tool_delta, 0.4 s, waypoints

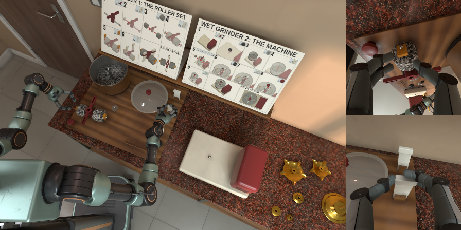R -16 1190 544, 34 42 84, 94 -18 -29, 25, tips 0 -22 144, 12 8 141, -12 31 147. L -604 1191 563, 46 87 -15, 56 -15 82, 35, tips 0 27 145, 12 -26 147, -12 -26 146. Base. Camera 1300, 0 92 38, 100 0 0

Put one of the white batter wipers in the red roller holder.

R505501498500500500485t500520493i500498500m500470491 L500500500500500500499t500500500i500501499m500500500 B500500500
